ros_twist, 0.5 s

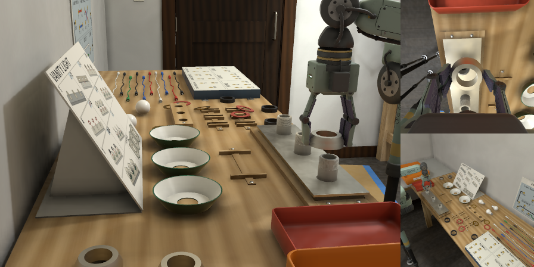R 573 211 969, 1 1 -100, 99 -17 1, 68. Base. Camera 1038 976 1253, -25 -92 -31, -97 26 1

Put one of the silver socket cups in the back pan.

twist: {linear: {x: -0.019, y: -0.003, z: -0.029}, angular: {x: 0.00, y: 0.00, z: 0.00}}
gripper: {position: 0.058}
cmd_vel: {linear: {x: 0.000, y: 0.000}, angular: {z: 0.000}}
